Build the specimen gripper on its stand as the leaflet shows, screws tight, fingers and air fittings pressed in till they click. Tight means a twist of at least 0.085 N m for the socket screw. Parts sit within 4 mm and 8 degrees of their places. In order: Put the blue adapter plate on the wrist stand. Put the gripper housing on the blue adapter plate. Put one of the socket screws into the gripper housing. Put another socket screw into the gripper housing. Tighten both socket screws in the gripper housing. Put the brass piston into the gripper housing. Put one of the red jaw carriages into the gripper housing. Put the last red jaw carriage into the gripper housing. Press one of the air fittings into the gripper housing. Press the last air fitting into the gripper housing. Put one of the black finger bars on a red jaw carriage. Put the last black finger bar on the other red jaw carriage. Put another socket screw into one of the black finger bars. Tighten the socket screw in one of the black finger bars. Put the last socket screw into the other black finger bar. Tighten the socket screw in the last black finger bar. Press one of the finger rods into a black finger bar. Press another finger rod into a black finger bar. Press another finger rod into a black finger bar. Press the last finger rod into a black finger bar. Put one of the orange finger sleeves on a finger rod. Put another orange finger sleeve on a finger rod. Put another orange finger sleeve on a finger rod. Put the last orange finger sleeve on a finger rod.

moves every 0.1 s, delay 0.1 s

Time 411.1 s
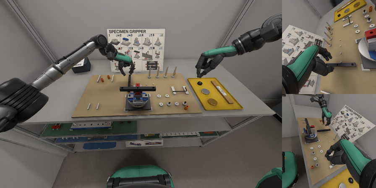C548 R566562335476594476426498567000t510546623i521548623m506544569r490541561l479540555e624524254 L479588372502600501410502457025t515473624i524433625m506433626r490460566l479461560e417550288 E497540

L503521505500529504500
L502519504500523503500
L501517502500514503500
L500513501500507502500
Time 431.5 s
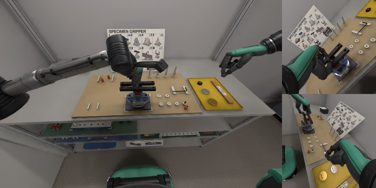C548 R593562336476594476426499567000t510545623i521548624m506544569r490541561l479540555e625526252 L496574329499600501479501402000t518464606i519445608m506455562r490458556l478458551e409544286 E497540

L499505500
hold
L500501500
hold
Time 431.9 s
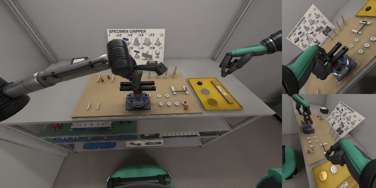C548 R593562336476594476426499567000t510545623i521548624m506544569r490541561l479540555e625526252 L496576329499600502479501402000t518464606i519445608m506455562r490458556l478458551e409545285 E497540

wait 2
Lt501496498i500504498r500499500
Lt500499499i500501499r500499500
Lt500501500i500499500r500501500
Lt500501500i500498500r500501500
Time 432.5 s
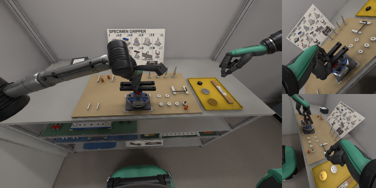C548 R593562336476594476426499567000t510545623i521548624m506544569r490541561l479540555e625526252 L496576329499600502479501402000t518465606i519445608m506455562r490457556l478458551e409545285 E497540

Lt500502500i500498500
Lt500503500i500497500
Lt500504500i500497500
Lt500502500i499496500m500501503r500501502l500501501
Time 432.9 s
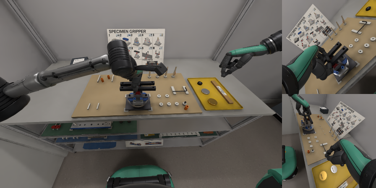C548 R593562336476594476426499567000t510545623i521548624m506544569r490541561l479540555e625526252 L496576329499600502479501402004t517467606i519442608m506455562r490458556l478458551e409545285 E497540

Lt500499500m500501506r500502503l500501504
Lr500501506l500501503
Lm500500506r500500504l501501505
Lm500500506r500500503l501501504
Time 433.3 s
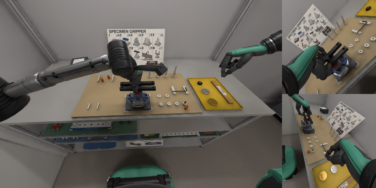C548 R593562336476594476426499567000t510545623i521548624m506544569r490541561l479540555e625526252 L496576329499600502479501402006t517468606i518438608m506456568r490460560l478460554e409545285 E497540

Lr500500502l501501504
L500499499500497499500m500500503r500500504
L499498498499482499500t500498500i500503499m500500501r500500502l500500501
L499498498498466499500t500500501i500501500m500500501r500500502l500500501e525497513
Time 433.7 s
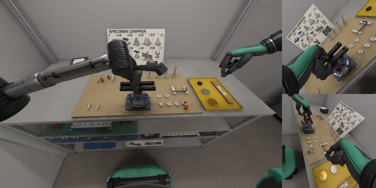C548 R593562336476594476426499567000t510545623i521548624m506544569r490541561l479540555e625526252 L496576329500600502481501402006t517468606i518438608m506456573r490460564l479461559e409545285 E497540

L500498498499458499500e531487516
L501499498500456500500e534473517
L501500499500456500500e534465515
L500499500500456500500e535462511
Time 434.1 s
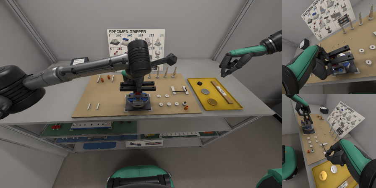C548 R593562337476594476426499567000t510545623i521548624m506544569r490541561l479540555e625526252 L496576328501600499536499407005t517467607i518439608m506456574r490460566l479461560e421540291 E497540

L500498499500456500500e536458507
L501498499500459501500t500498500i500503500e534460503
L499498500500474501500t500496500i501505500e522472500
L498499501i501505500
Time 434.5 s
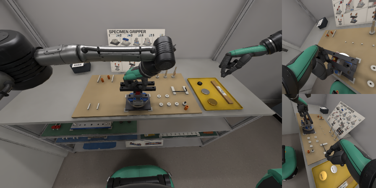C548 R593562337476594476426499567000t510545623i521548624m506544569r490541561l479540555e625526252 L496576327501600500585499447005t517467607i518440608m506456574r490460566l479461560e435523295 E497540

L498500501t500497500i501505500e499490498
Lt500502500i500505500e500490498
Lt501498498i501504498
L500500500499501500500t501497497m500500499r500500499l500500499e501494499
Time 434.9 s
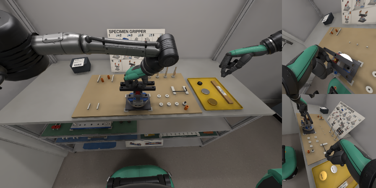C548 R593562336476594476426499567000t510545623i521548624m506544569r490541561l479540555e625526252 L496575328501600500589499454000t517465607i519445609m506456574r490460566l479461560e437518294 E497540

Re500498500 Lt501494497i501504497m500500498r500500498l500500498e500494499
Lm500500497
Li500505497r500499498l501499498
Lt500494498i500506497m500500498
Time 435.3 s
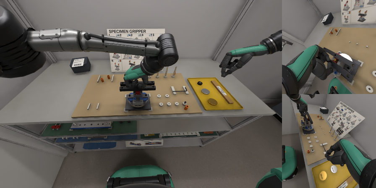C548 R593562336476594476426498567000t510545623i521548624m506544569r490541561l479540555e625525252 L496575328501600500588499453000t518465606i519445608m507456572r490460564l478461558e437516294 E497540

hold
L500500500500504500500t500493497i501507496r500500499l500500499e499496499
L500500500500521500500t501492496i502508495m500500499e487483494
L499501501500540500500t501491496i502509495m500500498r500500498l500500498
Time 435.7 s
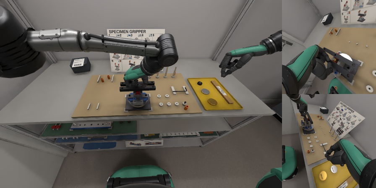C548 R593562336476594476426499567000t510545623i521548624m506544569r490541561l479540555e625525252 L496575328501600500587499451000t518465606i519445608m507456570r490459563l479460557e437515293 E497540

L499501501500549500500e462490489
L499501501499551500500t500490495i501510494
L500501501499552500500
L501501501500552500500t500489494i502511493
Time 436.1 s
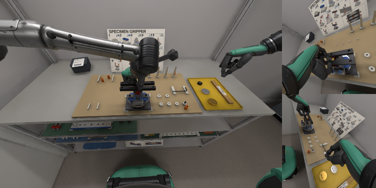C548 R593561336476594476426498567000t510545623i521548624m506544569r490541561l479540555e625525252 L496575328501600499539499408000t518464606i519445608m507456569r490459561l479460555e423510289 E497540

L501501501500552500500i502512493r500499499
Ri499499499 L501501500500551500500t501488493i503512492m500500499
L501501500500549500500e473513486
L501501501499547499500t500487493i502513491l500500499
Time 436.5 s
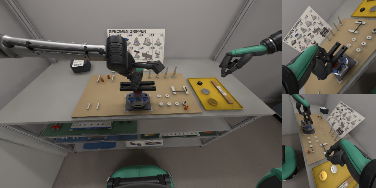C548 R593562336476594476426498567000t510545623i521548624m506544569r490541561l479540555e625525252 L496575329499600499463499407000t518464606i519445608m507456568r490459560l479460555e406515282 E497540

L501501501499545499500
L501501501500544499500t501486492i503514490m500500499r500500499
L501501501500546500500
L501501501499549500500t501485491i503516489l500499499
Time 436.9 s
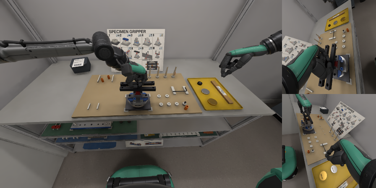C548 R593562336476594476426498567000t509545623i521548623m506544569r490541561l479540555e625525252 L496575329499600500413499451000t518464606i519445608m507456567r490458560l478460554e401522280 E497540

L502501500498551500500
L502501499498552500500t501484490i503517488m500500499
Ri501500500 L501501499499543500500
L501501499499523500500t501482489r500499499
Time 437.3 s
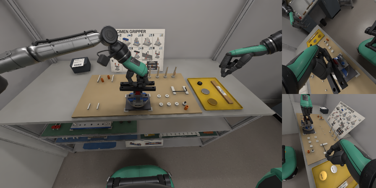C548 R593562336476594476426499567000t509545623i521548623m506544569r490541561l479540555e625525252 L497575329498600501403498523000t518464606i519445608m507456566r490458559l478459553e410531287 E497540

L499501500499507500500t501490495i502510494r500500499
Lt500499500i500501500r500501500
L498501501t500501500i500499500m500500501r500501501
Ri499499500 Lt500502500i500498500
